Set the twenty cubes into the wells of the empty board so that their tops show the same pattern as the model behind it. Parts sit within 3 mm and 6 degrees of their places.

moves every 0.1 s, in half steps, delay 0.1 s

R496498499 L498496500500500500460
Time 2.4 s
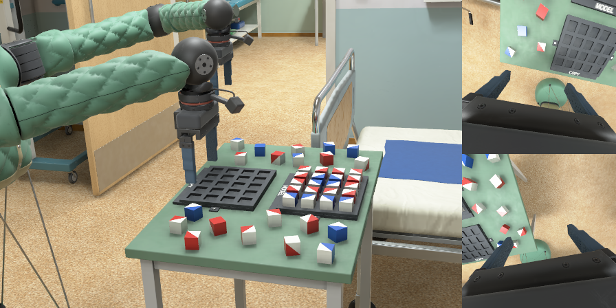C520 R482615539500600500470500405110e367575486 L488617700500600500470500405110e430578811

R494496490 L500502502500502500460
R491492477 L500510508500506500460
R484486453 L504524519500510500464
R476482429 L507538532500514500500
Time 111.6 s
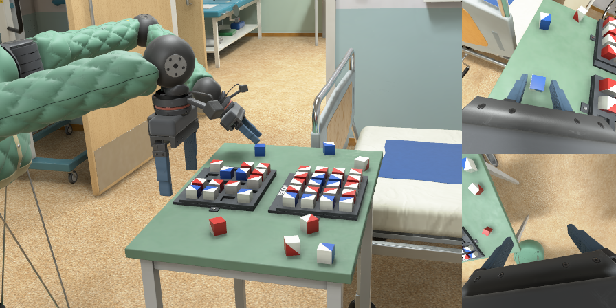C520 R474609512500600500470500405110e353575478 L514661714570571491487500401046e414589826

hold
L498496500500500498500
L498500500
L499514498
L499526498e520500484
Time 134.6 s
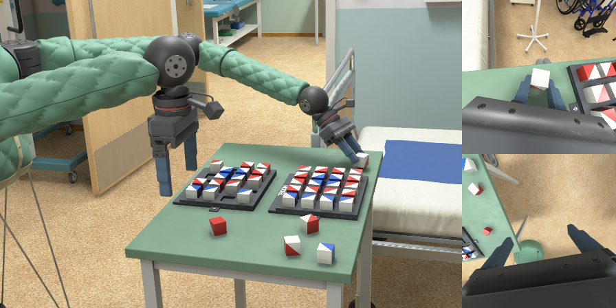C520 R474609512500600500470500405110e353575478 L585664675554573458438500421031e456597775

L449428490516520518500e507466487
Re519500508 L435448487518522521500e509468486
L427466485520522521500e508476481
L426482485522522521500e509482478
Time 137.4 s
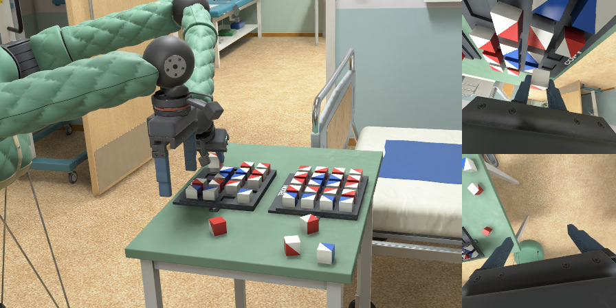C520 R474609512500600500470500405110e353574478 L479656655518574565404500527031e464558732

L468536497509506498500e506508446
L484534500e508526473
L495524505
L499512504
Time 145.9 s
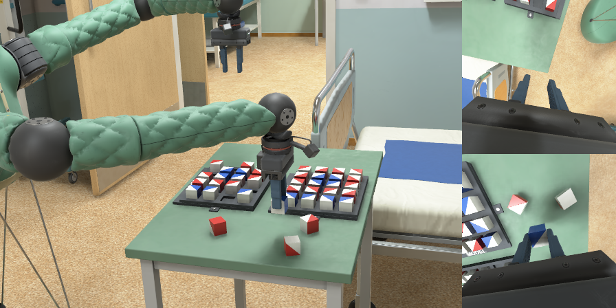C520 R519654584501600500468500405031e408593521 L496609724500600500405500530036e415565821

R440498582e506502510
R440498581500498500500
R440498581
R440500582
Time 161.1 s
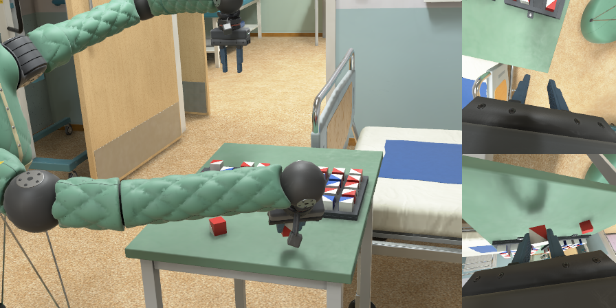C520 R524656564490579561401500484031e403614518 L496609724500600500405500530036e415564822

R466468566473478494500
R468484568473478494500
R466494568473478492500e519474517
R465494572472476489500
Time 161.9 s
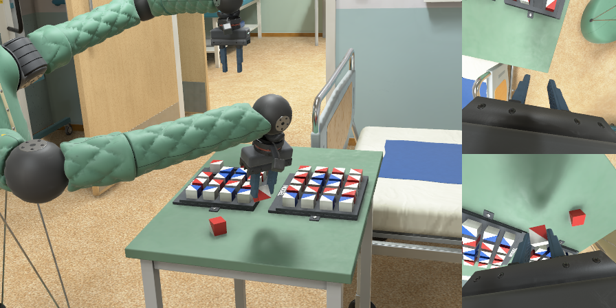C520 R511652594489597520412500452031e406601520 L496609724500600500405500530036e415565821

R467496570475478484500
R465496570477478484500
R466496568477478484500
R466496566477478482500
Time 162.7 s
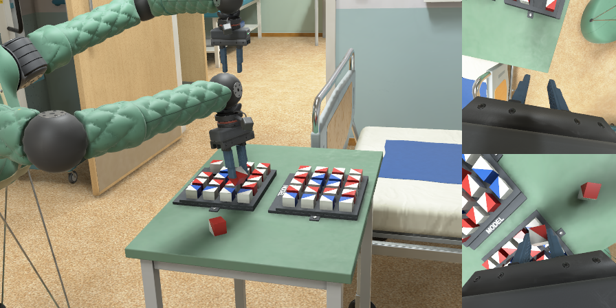C520 R497652624515598486432500426031e413591530 L496609724500600500405500530036e415564821

R465496570481478477500
R466496568483478477500
R465498570485478476500
R466498566485478476500
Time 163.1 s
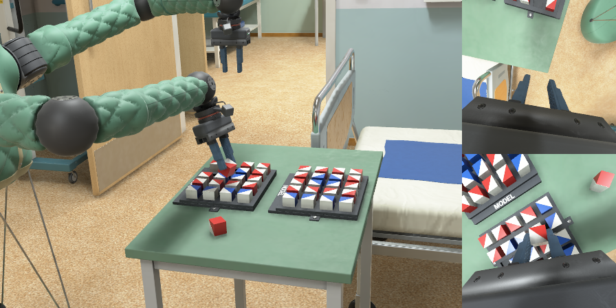C520 R490652640535591478445500416031e418586538 L496609724500600500405500530036e415564821

R466496568485478476500
R465496570487478474500
R468504568488478473500
R468514568490478473500
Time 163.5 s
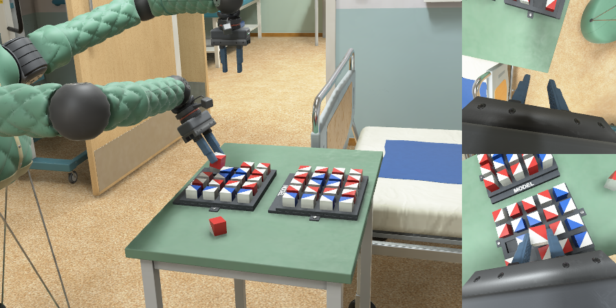C520 R483653655555580476460500408031e422582548 L496609724500600500405500530036e416564821

R470526559491482477500
R475538547493486484500
R485540529498492491500
R493534513
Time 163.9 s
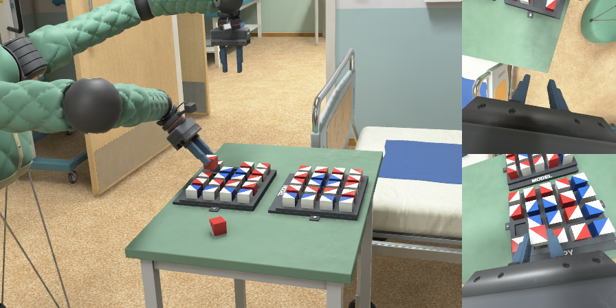C520 R479660665567571479470500405031e426584557 L496609724500600500405500530036e416564821

R495522503
R496510499
hold
R498498500
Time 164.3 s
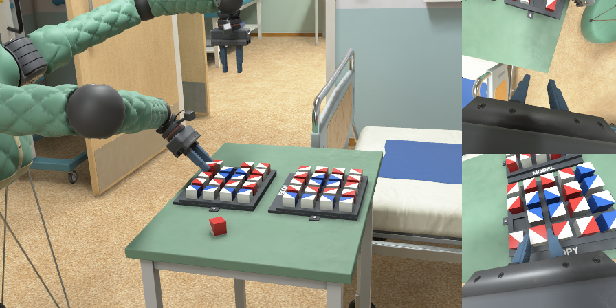C520 R478664666567571479470500405031e426587558 L496609723500600500405500530036e416564821

hold
hold
R499496498
hold
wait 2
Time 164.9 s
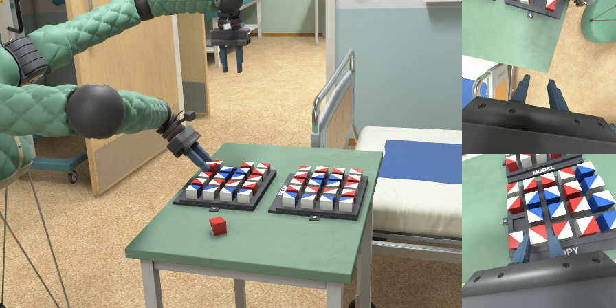C520 R478664666567571479470500405031e426587558 L496609724500600500405500530036e416564821

hold
R499496498
R500498498
R500506498
R498512500
R496510499
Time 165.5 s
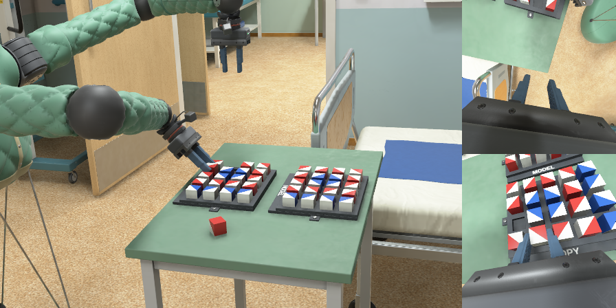C520 R479666666567571479470500405031e426588558 L496609724500600500405500530036e416564821

R498504500
R498500500
hold
hold
hold
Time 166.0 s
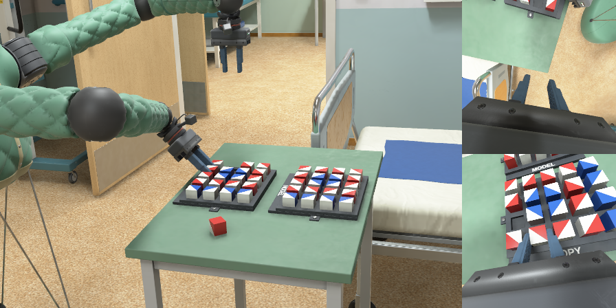C520 R479667666567571479470500405031e426588558 L496609724500600500405500530036e416564821

R497496497500502500510
R497496497500502500505
R498498500
hold
hold
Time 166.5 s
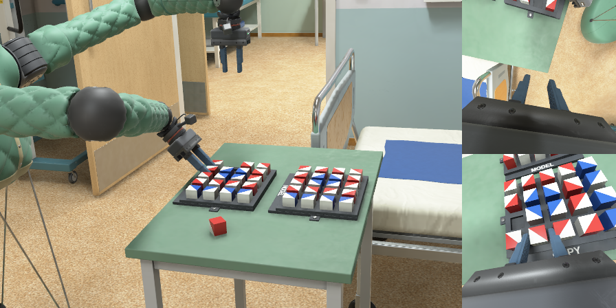C520 R479667666567571478469500405036e426588558 L496609724500600500405500530036e416564821

hold
R498488500
R498474500
R497460497
R497454497500498498500
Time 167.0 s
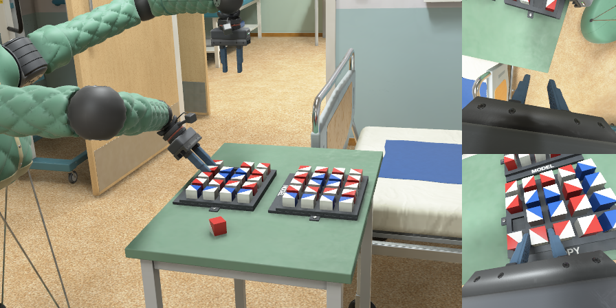C520 R479664665567571478469500405036e426585558 L496609724500600500405500530036e416564821

R499462485500494498510
R500476463500488500500
R502488437500482500500
R504494415500476500500
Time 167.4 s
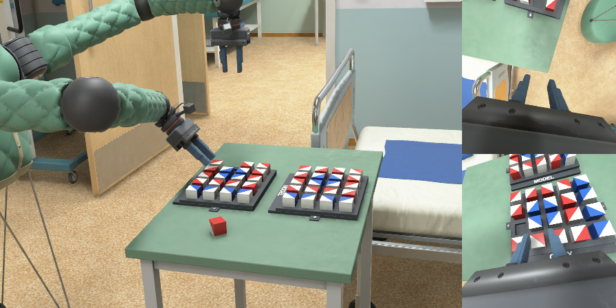C520 R479657660569571483476500403046e422581547 L496609724500600499405500530036e416564821

R504496402500474500500 L497496497
R506496397500474500500
R505498399500476500500
R505498400500476500500
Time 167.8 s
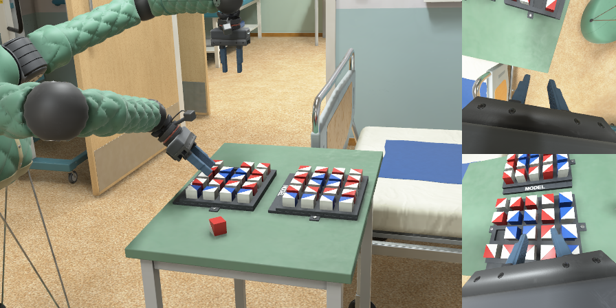C520 R481657640571571496494500400046e408577523 L496609723500600500405500530036e415564821

R505498399500474500500
R503498398500474500500
R506496397500474500500
R505498399500476500500e422486428
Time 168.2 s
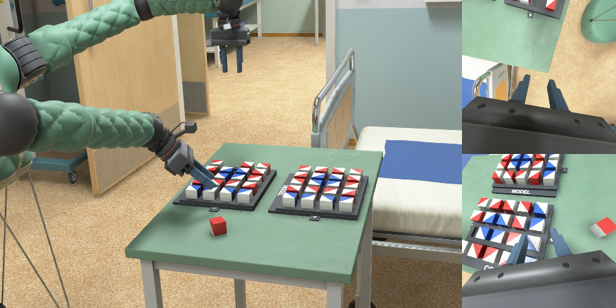C520 R482657618570571509513500401046e390576503 L496609723500600500405500530036e415564821

R506500397500476500500e421484434
R506506397500474500500e425484443
R503512406500476500500e438484457
R504512421500478500500e457478474
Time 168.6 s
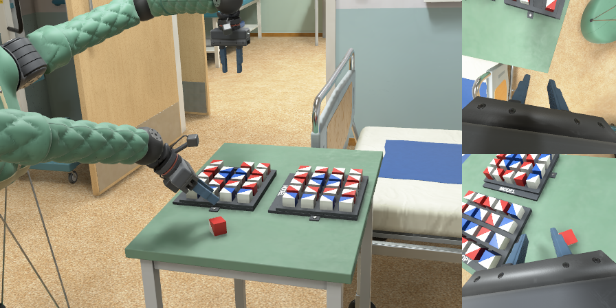C520 R484659596567571522532500405046e373572490 L496609723500600499405500530036e415565821

R503512445500484500500e478482489
R501506469500492500500
R498502489
hold
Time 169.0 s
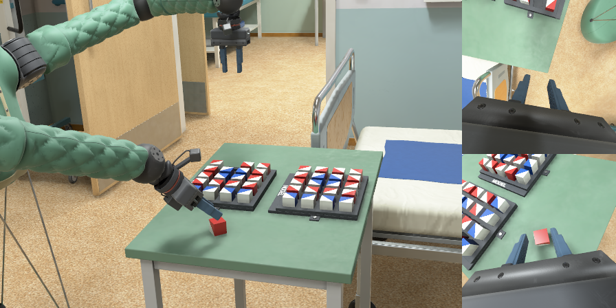C520 R484661586565571529541500409046e368569487 L496609724500600500405500530036e415565821

hold
hold
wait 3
R498498501
hold
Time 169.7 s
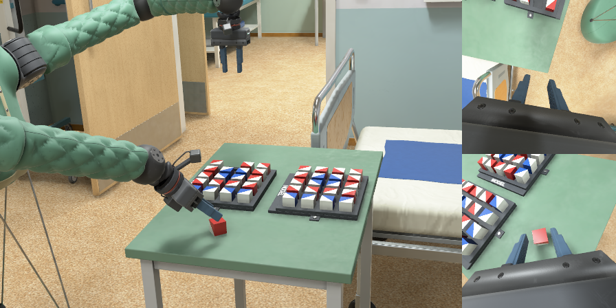C520 R484661586565571529541500409046e368569487 L496609723500600500405500530036e415565821

hold
hold
R498514500500498500500
R498530500
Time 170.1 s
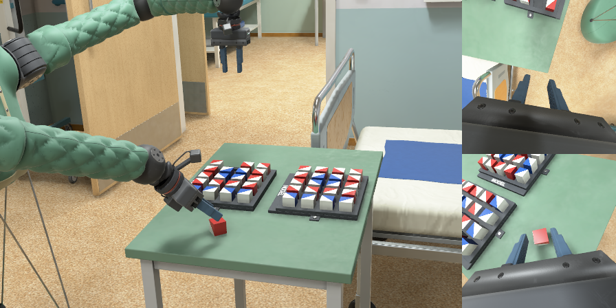C520 R484662586564571529541500409046e369570487 L496609724500600500405500530036e415565821

R498536500
R498532500
R498520500
R498510500
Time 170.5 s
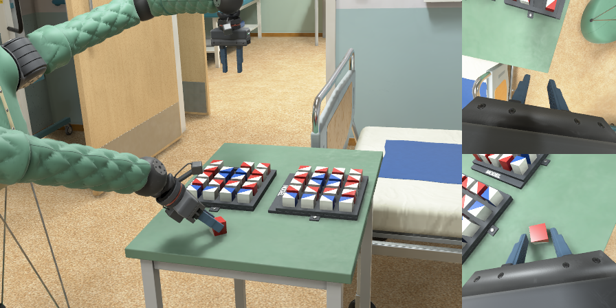C520 R484670586564571529542500409046e370576487 L496609723500600500405500530036e415565821

hold
hold
R496496499502500500479
hold
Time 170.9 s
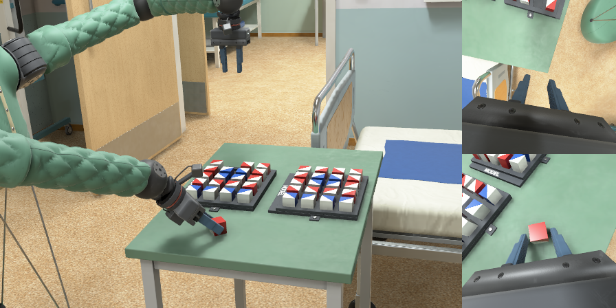C520 R484670586564571530542500409046e370576487 L496609724500600500405500530036e415565821

hold
hold
R498494500
R498476501
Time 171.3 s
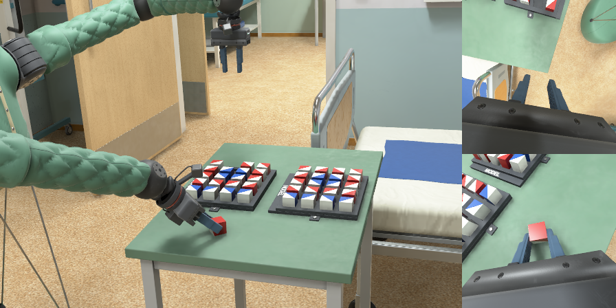C520 R484670586564571530542501409031e370576487 L496609723500600500405500530036e415565821

R499454506497502503500
R501434521493508513490
R502430537490512524500e558390567
R504444552489514530500
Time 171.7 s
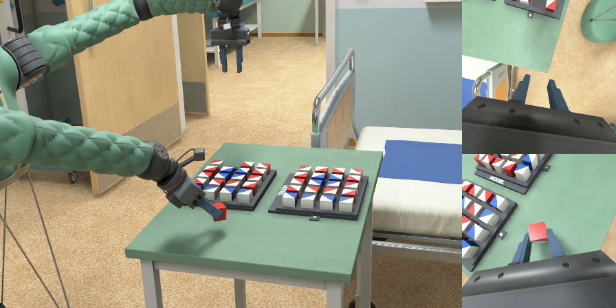C520 R485658590558578524537501407031e375561494 L496609723500600500405500530036e415565821

R504460561488516532500
R504480563488516532500
R504490563488514532500
R503496566490516533500e581482595
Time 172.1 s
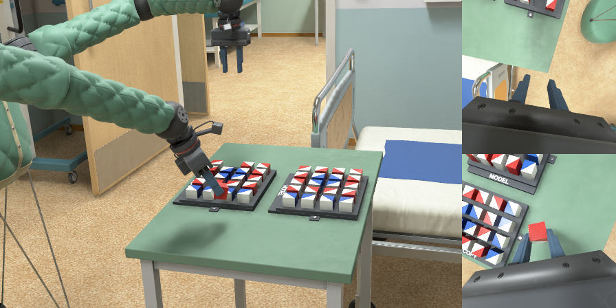C520 R486653604540591511526500403031e390547512 L496609723500600500405500530036e416564821

R503498566492516533500e575494591
R503496566494516534500e570506586
R503496564494516534500e567518581
R503498564496516534500e567526583
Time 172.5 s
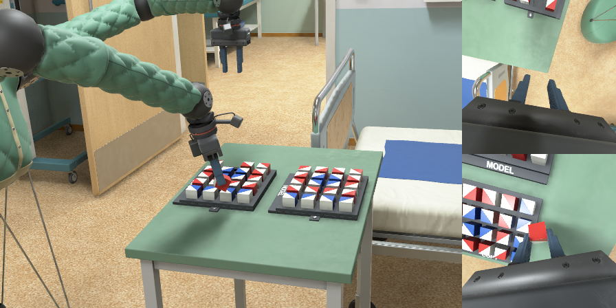C520 R488653618517599502514500401031e403545530 L496609724500600500405500530036e415565821

R505498565497514532500
R505496565499514533500
R503496566498516534500
R503496564499516533500
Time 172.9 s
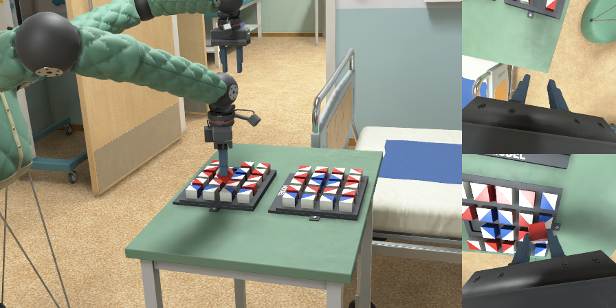C520 R489653633491600500503500400031e414550545 L496609724500600500405500530036e415564821

R503496564501516533500e551550582
R503498564502516533500e547554581
R503498564502516533500
R505498565504516534500
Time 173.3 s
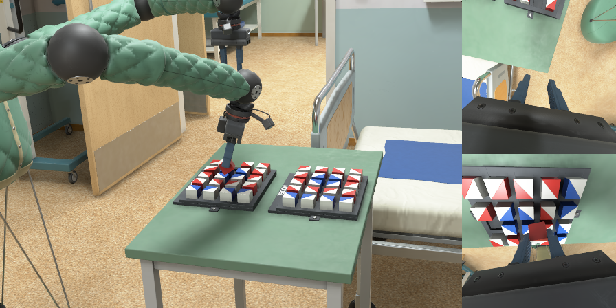C520 R490653647467594503491500400031e423559560 L496609724500600500405500530036e415564821

R505498565504516534500
R503498564505516532500
R503498566507516532500e530574583
R503508564507516532500e525578586
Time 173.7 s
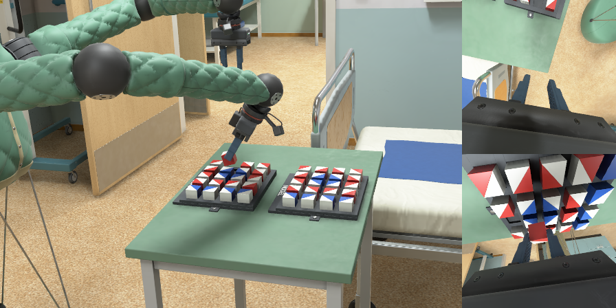C520 R492653661445583512479500402031e429572574 L496609724500600500405500530036e416564821

R502520560507514530500e522588583
R501532549507512522500e518584572
R500536535505508514500
R498532518
